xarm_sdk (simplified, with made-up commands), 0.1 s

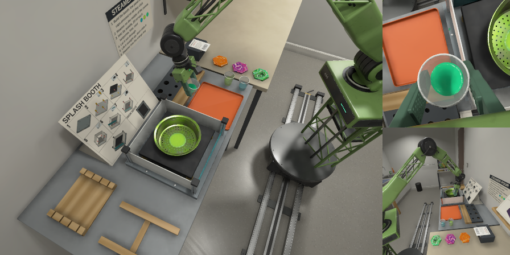R 861 48 210, -30 16 -94, 48 88 -1, 53. Base. Camera 916 703 938, -4 -53 -84, -100 5 2
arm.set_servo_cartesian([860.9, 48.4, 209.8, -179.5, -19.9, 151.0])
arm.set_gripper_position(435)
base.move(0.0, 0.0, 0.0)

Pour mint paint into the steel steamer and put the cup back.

arm.set_servo_cartesian([886.0, 94.3, 208.0, -179.7, -17.2, 151.1])
arm.set_gripper_position(356)
